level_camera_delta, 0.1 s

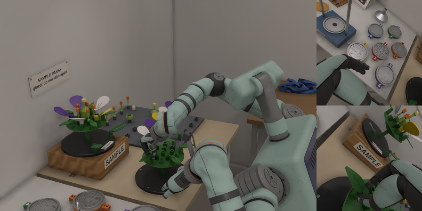R -51 790 1327, 9 99 13, -72 -3 70, 3, tips 13 28 104, 14 49 106, 5 37 57. L 35 642 959, 5 48 88, 73 -62 29, 81, tips 13 10 103, 18 -89 104, 3 -89 105. Base. Camera 1680, -1 41 91, 100 3 0

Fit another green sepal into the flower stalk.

R500500500500500500499t500499500i500499500m500500501 L500500500 B500500500
